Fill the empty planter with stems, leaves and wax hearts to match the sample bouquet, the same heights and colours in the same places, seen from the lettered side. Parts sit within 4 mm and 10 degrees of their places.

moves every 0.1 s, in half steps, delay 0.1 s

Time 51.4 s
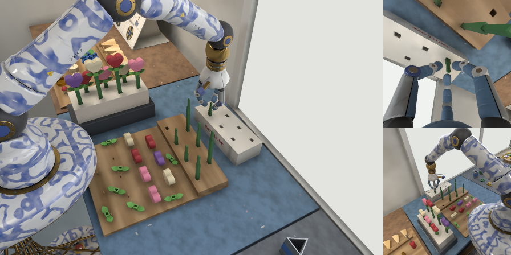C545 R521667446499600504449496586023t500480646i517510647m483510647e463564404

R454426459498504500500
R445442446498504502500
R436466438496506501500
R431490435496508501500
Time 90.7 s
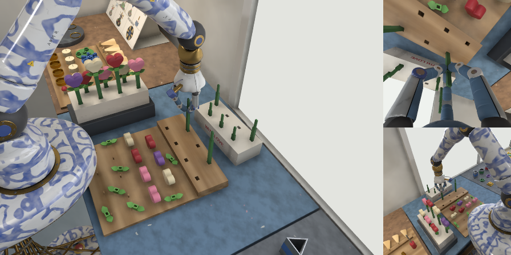C545 R503665434500600500458500591005t500491646i510505646m490506646e451550399

R500490500
R500472500
R502458500
R510450502
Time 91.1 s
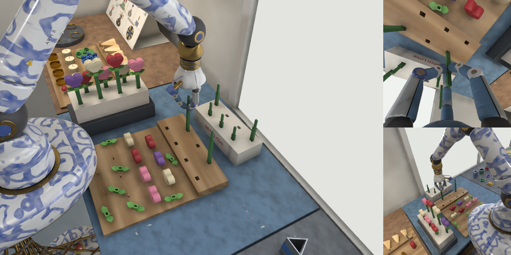C545 R503661434500600500458500591005t500491646i510505646m490506646e450549398

R530450511500498500500
R557452521500494500500
R578460528500492500500
R591470531500492500500
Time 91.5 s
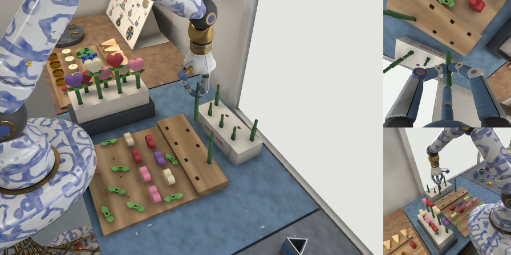C545 R512650437500600500455500589005t500491646i510505646m490506646e450549398

R593482534500492500500
R591494533500492500500
R576508528500494498500
R551522520500496498500
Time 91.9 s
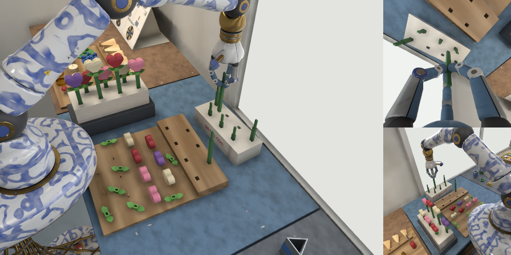C545 R532647445499600500450500586005t500491646i510506646m490506646e463564403

R526522510
R512512503
hold
hold
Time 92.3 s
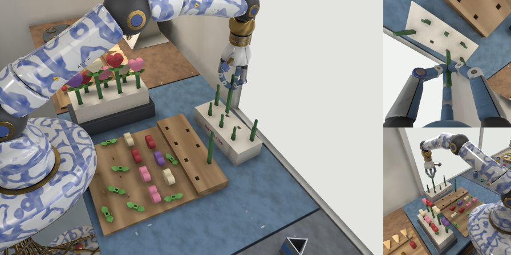C545 R537650447499600500449500586005t500491646i510506646m490506646e469574405

Rm506498497
R500502500
R500508498500498498500
R500514498
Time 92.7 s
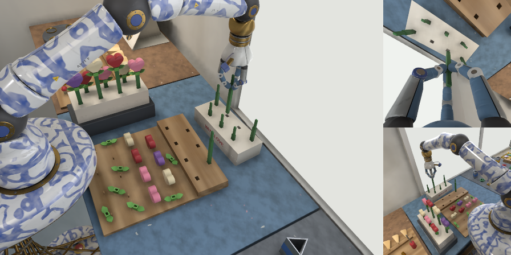C545 R537651446500600500449500586005t500491646i510506646m490506646e469573405

R500514500
R500516500
R500520500
R500524500
